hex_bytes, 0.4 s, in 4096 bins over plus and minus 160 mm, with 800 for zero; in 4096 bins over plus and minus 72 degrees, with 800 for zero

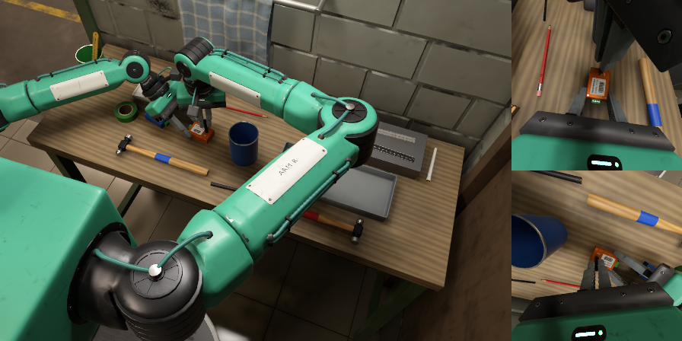R -123 843 678, 0 100 -1, -99 0 -11, 7. L -165 893 700, 60 74 -32, -47 0 -88, 39. Base. Camera 911, 1 85 53, 100 -1 0

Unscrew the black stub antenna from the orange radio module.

80680780280C8004A5FFF800800800800800800BCB800800800
